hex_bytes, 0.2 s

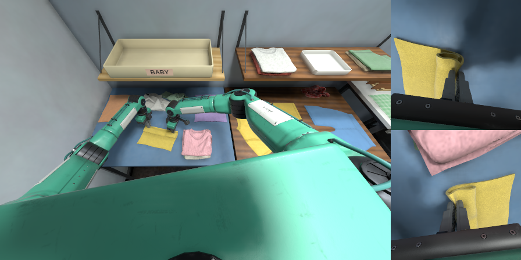R -147 769 436, -14 98 -13, -24 -16 -96, 4. L -321 769 478, 6 98 -17, 26 15 95, 5. Base. Camera 807, 0 87 50, 100 0 0

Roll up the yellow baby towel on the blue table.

8028A87BB9A77EC7F3F398037587A9664812814F1F800800800
